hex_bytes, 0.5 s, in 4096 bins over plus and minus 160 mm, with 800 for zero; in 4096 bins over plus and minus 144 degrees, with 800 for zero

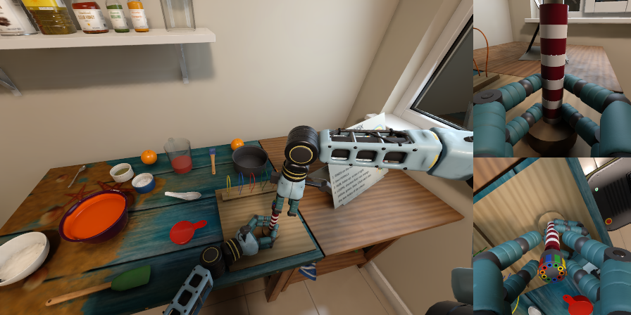R 141 445 307, 0 100 0, -27 0 -96, 20, tips 19 -18 131, 19 18 131, -19 21 132, -19 -21 132. L 119 568 311, 85 1 52, 52 0 -85, 14, tips 18 16 130, 19 -14 130, -19 -15 130, -19 15 130. Base. Camera 1388, 0 64 76, 100 0 0

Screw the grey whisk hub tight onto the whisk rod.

7848CF7FD7FE801B60D1C8008008008008008008007D67E880081C7EC800800800800800800FEB800800800800800800800800800800800800800800800
